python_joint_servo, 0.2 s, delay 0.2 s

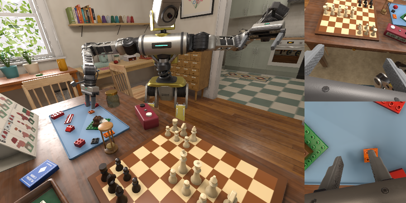R joints 55 89 -75 122 -115 66 62, 358 -396 66, 23 -10 -97, -38 -92 0, 46. L joints 102 126 -71 115 -46 80 -45, 266 434 352, 62 -50 -61, -65 -76 -4, 110. Torso joints 360. Base. Camera 986 155 428, -87 -23 -43, -23 97 -6
right.servo_j([0.960, 1.546, -1.309, 2.135, -2.007, 1.160, 1.088])
right.gripper.move(0.046)
left.servo_j([1.772, 2.196, -1.234, 2.014, -0.810, 1.403, -0.786])
left.gripper.move(0.110)
torso.move(0.360)
base.move(0.000, 0.000, 0.000)

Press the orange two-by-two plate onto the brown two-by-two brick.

right.servo_j([0.893, 1.584, -1.357, 2.085, -2.013, 1.075, 1.167])
